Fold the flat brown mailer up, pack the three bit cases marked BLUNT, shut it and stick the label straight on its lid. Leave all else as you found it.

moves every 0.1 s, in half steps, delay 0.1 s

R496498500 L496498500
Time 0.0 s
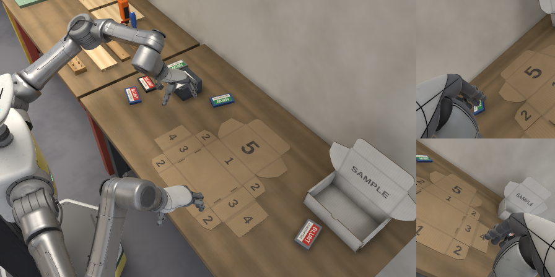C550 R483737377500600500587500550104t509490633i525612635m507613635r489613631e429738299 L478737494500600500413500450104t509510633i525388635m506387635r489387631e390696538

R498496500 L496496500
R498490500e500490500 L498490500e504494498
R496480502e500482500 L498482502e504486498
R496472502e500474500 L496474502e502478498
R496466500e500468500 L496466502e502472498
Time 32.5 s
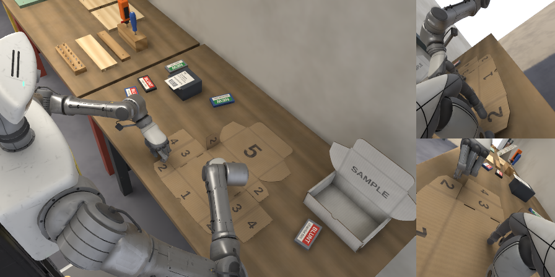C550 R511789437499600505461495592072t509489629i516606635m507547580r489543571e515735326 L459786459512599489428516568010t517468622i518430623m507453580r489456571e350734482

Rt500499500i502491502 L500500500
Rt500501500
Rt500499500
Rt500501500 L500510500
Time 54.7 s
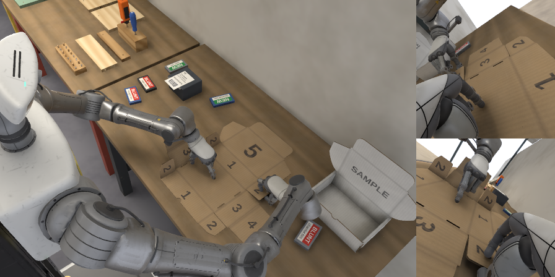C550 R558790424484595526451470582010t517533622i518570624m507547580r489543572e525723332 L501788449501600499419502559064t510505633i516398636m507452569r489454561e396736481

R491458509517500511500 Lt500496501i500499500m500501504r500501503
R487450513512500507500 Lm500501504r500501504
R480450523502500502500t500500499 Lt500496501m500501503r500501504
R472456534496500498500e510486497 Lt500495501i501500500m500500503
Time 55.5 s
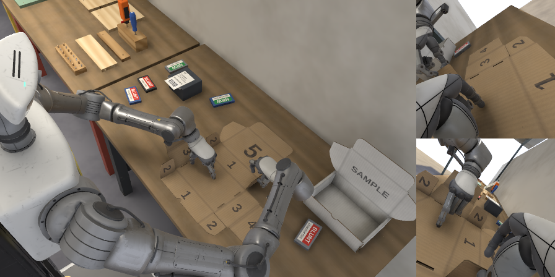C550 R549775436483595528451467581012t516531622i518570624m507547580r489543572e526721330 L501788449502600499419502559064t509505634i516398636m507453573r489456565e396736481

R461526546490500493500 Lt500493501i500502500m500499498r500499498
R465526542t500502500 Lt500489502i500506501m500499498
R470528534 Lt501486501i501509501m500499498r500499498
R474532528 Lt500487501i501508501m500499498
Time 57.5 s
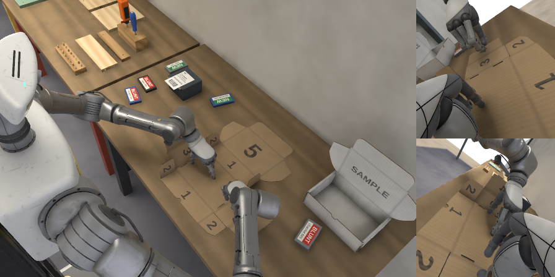C550 R524779405494599512450486585011t517532622i518570624m507547580r489543572e522721298 L501788449501600499419502559064t509505634i516398636m507452575r489456567e396736480

R461522419502498504500 Lt500489502i501506501m500500498r500500498
R468540432 Lt500489502i501505501m500500497r500500497
R479542455 Lt500491501i501504501m500500497
R489524481 Lt500491501m500500497r500499497
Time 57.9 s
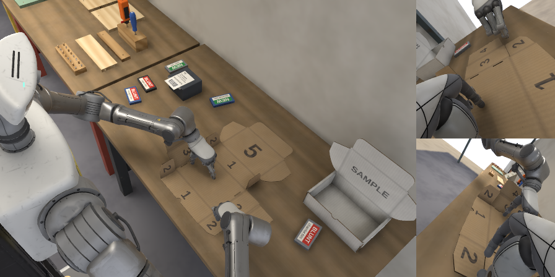C550 R516786389492599514449484585011t517532622i518570624m507547580r489543572e515719281 L501788449501600500419501559064t509505634i516398636m507452574r489456566e396736480

Lt501488501i501507501m500500497r500499497
Lt501488502m500500497
Lt500490502i500505501m500500497r500499498
R498506502 Lt500493501i500502500m500499499
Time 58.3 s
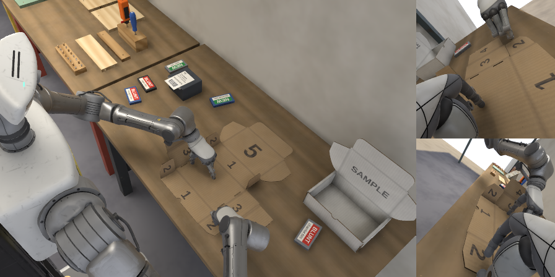C550 R516787388492599513449484585011t517532622i518570624m507547580r489543572e513720280 L501788449501600499419502559064t509505634i516398636m507452570r489455562e396736480

R498520502 Lt500494501i500501500m500500501r500500501
R496524504 Lt500491501i500504500
R493516508 Lt500491502i500503501
R493506510 Lt500493501i501501500
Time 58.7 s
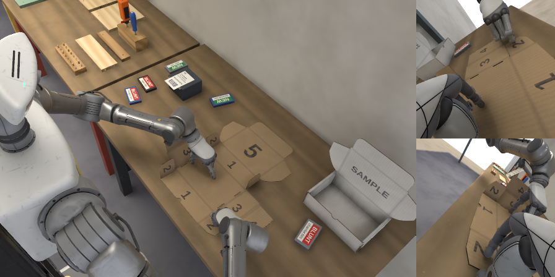C550 R515791388492599513449484585011t517532622i518570624m507547580r489543572e512721281 L501788449501600499419502559064t509506633i516398636m507452571r489454563e396736480

R493500510502502500500 Lt500494501i501500500m500500502r500501501
R494500506510500505500 Lt500493501i501501500r500501502
R496498500519500511500 Lt500494501m500500502
R498494498527500518500 Lt500495501i501500500
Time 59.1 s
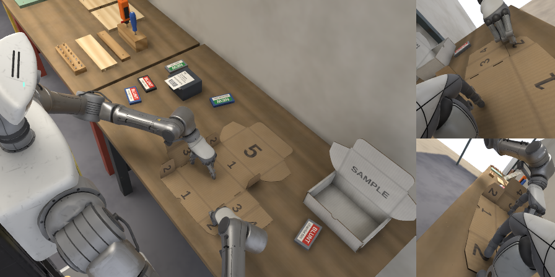C550 R514791390488597520450476583012t516530622i518570624m507547580r489543572e511723280 L501788449501600500419501559064t509505633i516397636m507452573r489455565e396736480

R498492498531500520500 Lt500496501i500499500m500500502r500500502
R498484500529500516500t500502500 Lm500500502
R496474504521500511500t501503500 Li500498500m500501503r500500502
R493466508511500509500t501505500 Lt500497501r500501502
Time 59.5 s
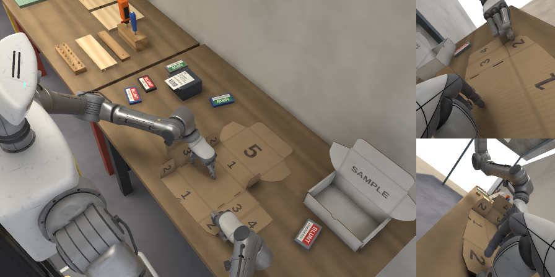C550 R514788389479590537454457578014t516528623i518570624m507547580r489543572e507725278 L501788449502600499419502559064t509506634i516398636m507452575r489456567e396736480

R491464513 Lm500500502
R487466517t501508499 Lt500496501
R485468521t502509498e512488501 Lt500492501i501502501
R491482513496500498500t502510498 Lt500487501i501507501m500500497r500499497
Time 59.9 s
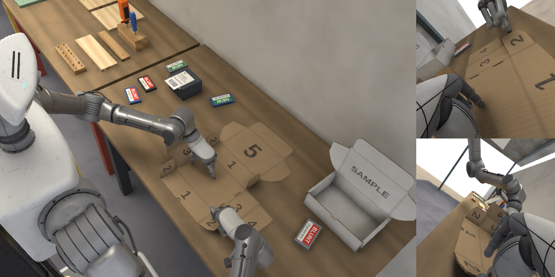C550 R513781391476589540455454576016t516527623i518570624m507547580r489543572e507724277 L501788449502600499419502559064t509506634i515398636m507453577r489456568e396736480

R504504496488500493500t502510498 Lt500485501i501509501r500500497
R515532483485500489500t501508499 Lt500483502i501511501m500500497r500500497
R515556481481500489500 Lt501486502i501509501m500500497r500499497
R509554489483500489500t499497501 Lt500489502i500506501m500500497r500499497
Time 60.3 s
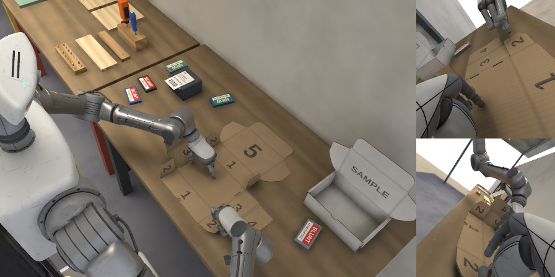C550 R515784389481593532452463580005t518537621i518570624m507547580r489543572e510721277 L501788449501600499419501559064t510505633i516398636m507453574r489456565e396736480

R496530506490500493500t499495501 Lt500492501i500503500m500500497
R487500513502500500500t499494501 Lt500493501i500501500m500499498r500499499
R489474511514500507500 Lt500495501i501500500m500499500r500500501
R489456511515500509500 Lt500495501i500499500m500500502r500500502
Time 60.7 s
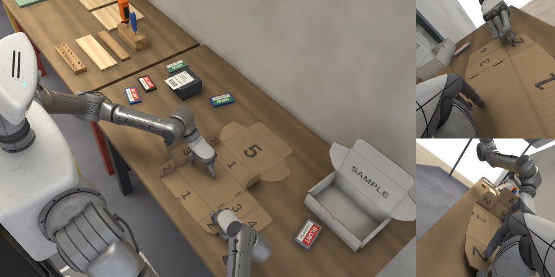C550 R514789390483594528452467581012t516530622i518570624m507547580r489543572e511722279 L501788449501600499419502559064t509506633i516398636m507452570r489455562e396736480

R485450517512500507500 Lt500496501m500501504r500501503
R478450527504500502500e514488503 Li500498500m500501504r500501503
R472456536498500500500t501503500e521486513 Li501497500m500500504r500501503
R463468544492500495500t501504500e522494528 Lt500497501m500500503r500500503
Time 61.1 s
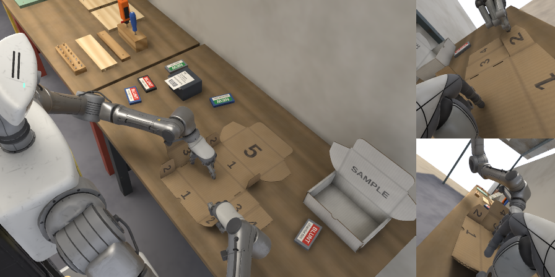C550 R511778394480592534453461579013t516529622i518570624m507547580r489543572e511721277 L501788449502600499419502559064t509506633i515398636m507453575r489456566e396736480

R459482551486500493500e517508539
R456498553487500491500t501503500e511522549 Lt500493501i500502500r500500501
R459516551489500491500e501534552 Lt500489501i500507501m500500498r500500498
R461526548490500493500 Lt501483502i501512502m500500497r500500497
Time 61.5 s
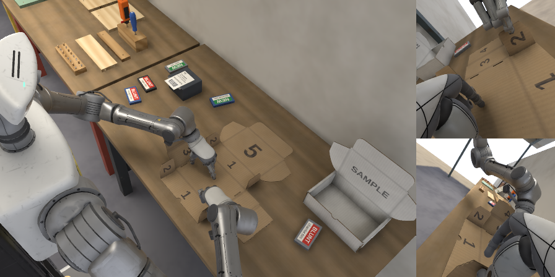C550 R503776404485596525451471582010t517532622i518570624m507547580r489543572e515722285 L501788449501600500419501559064t509506634i516397636m507453577r489456568e396736480

R465526542 Lt501484502i501511502m500500497
R470526536 Lt501488502i501508501m500500497r500499497
R474530528 Lt500488502i500507501m500500497r500499497
R482534523 Lt500488502m500500497
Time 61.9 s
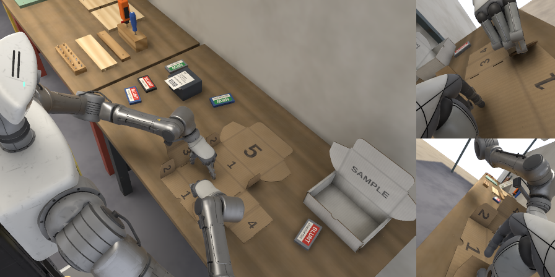C550 R496782412487597522450474583010t517533622i518570624m507547580r489543572e513730295 L501788449501600500419501559064t509505634i516397636m507453573r489455564e396736480

R487534515t500500499 Lt500489502i500506501m500500497r500499497
R496510504498500498500 Lt500489502m500499497
R509472489492500495500t500499500 Lt501487501i501508501r500499498
R526450468487500491500 Lt501485501i501510501m500499498
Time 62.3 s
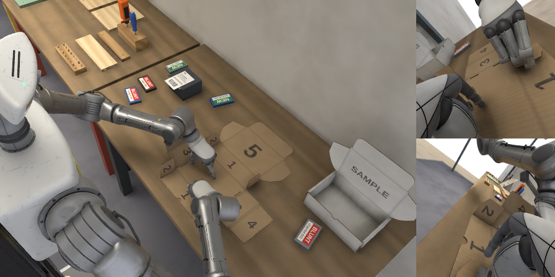C550 R495786414488597521450476583009t517533621i518570624m507547580r489543572e511733298 L501788449501600500419501559064t509505634i516397636m507452569r489454561e396736480

R546456445481500487500t500498501 Lt501483501i501512501
R567468450483500491500 Lt501486502i501510501
R585480484 Lt500489502i500506501
R596490500500500500500 Lt500492502i500503501m500500501
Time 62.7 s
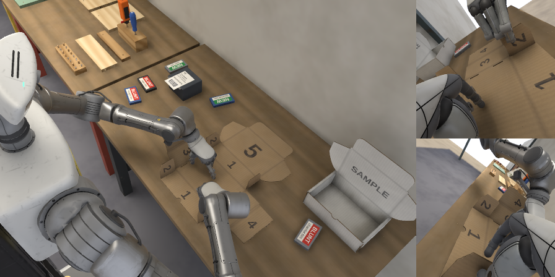C550 R506778405494599510449489585011t517532622i518570624m507547580r489543572e517724293 L501788449502600500419502559064t510505633i516398636m507452568r489454560e396736480

R597498488 Lt500494501i500501500m500500502r500501502
R592502468502500502500 Lt500495501i501500500m500501504r500501503
R591504454504500502500 Lt500494501m500501504r500501504
R588508448 Lt500495501
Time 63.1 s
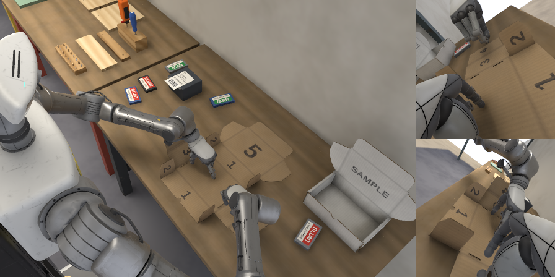C550 R527778400493599511449487585011t517531622i518570624m507547580r489543572e523715293 L501788449501600499419501559064t510505634i516398636m507452571r489455563e396736480

R586510448502500502500 Lt500496501i500499500m500500503r500501502
R577524453 Li500498500m500500503r500501502
R561550464 Lm500500503r500501503
R537552478500500500500 Lt500497500m500500502
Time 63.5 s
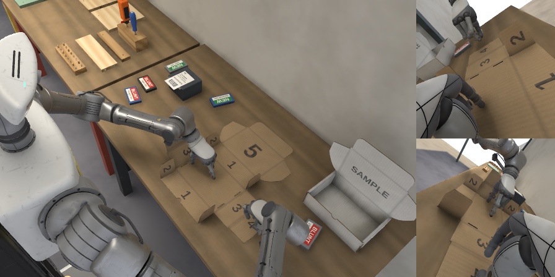C550 R544782389492599513449484585011t517531622i518570624m507547580r489543572e524712290 L501788449502600499419502559063t509505634i516398636m507453574r489456566e396736480

R517528491 Lt500494501i500501500
Lt500491501i500504500m500500499r500499499
Lt500492501i500502500m500500497r500499497
Lt500493501i500501500
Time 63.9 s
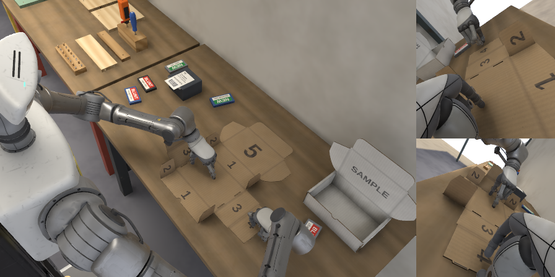C550 R548788387492599514449484585011t517531622i518570624m507547580r489543572e523715292 L501788449502600499419502559064t509505633i516398636m507453575r489455567e396736480

R498504502 Lt500495501i500499500m500500499r500500499
R496516504 Lt500496501m500500501r500501501
R494522504498502498500 Li500498500m500500502r500501502
R494514506 Lt500497501m500500503r500501502
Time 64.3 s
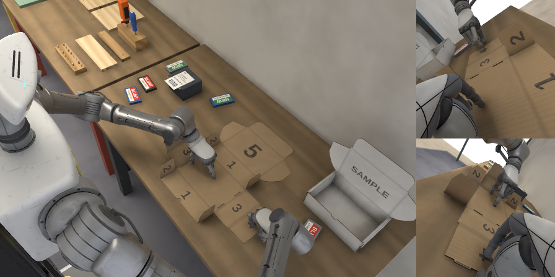C550 R547790388492599513450484585011t517531622i518570624m507547580r489543572e523715292 L501788449502600499419502559064t509505633i516398636m507453574r489456565e396736480

R493504508502500500500 Lr500500502
R493500510 Lm500500502r500500502
R493498508508500505500 Lt500495501i500499500
R498496502519500511500 Lt500492501i501502500m500500499r500500499
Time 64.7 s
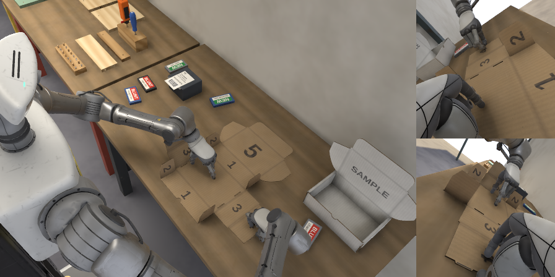C550 R547791389492599514450484585012t516531622i518570624m507547580r489543572e522717293 L501788449502600499419502559063t509505634i516398636m507453577r489456568e396736480

R500494498527500516500t500502500 Lt500490501i501504500m500500497r500500497
R500490498531500518500 Lt500489501i501505501
R498484500529500518500t501503499 Lt500491501i500504501m500500497r500500497
R496478504521500513500t501504499 Lt500493501i500502500m500500497r500499497
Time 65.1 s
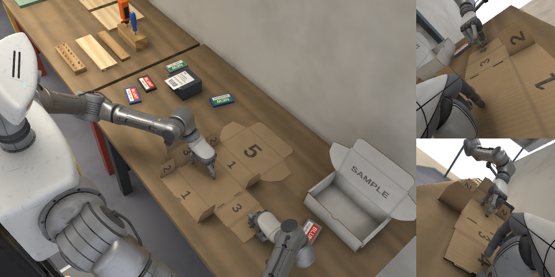C550 R546788389480591536454459579014t516528623i518570624m507547580r489543572e518722292 L501788449502600499419502559064t509505633i516398636m507453574r489456565e396736480

R493476508512500507500t501506499 Lt500494501i501500500r500499498
R491476511t501507499 Lt500495501i500499500m501500500r500499501
R489476513t502509498 Li500498500m500500502r500500503
R487476515t502510498 Lt500496501m500500503
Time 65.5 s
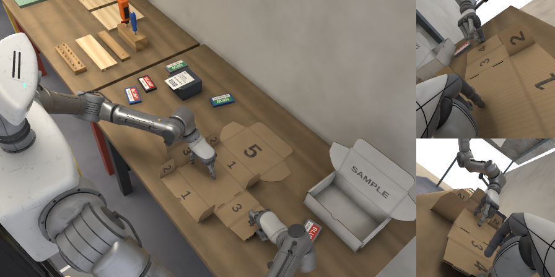C550 R546784390477589540455454577017t516526623i518570624m507547580r489543572e517723291 L501788449502600499419502559064t509506633i516399636m507453572r489455564e396736480

R485478517t502511498 Lm500500503r500501503
R485480517t502512498 Lt500497501i501497500m500500503
R485484517t502513498 Lm500500503r500501502
R487490515t502513498
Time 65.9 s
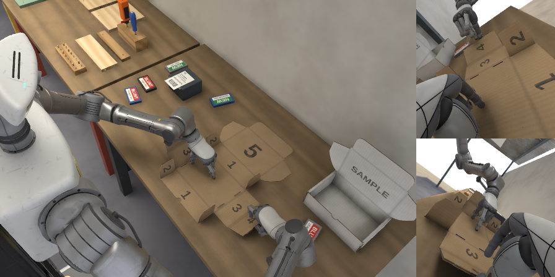C550 R545779392478589540455454577014t516529622i518570624m507547580r489543572e518721290 L501788449502600499419502559065t509506633i516398636m507453576r489456567e396736480

R496500504496500500500t502511498 Lt501493501i501501500
R507514490486500493500 Lt501488502i501506501m500500498r500499499
R513534481477500486500t501505500 Lt501482502i501512501m500500497r500500497
R515556479471500482500t500502501e515484509 Lt501483502i501511501m500500497
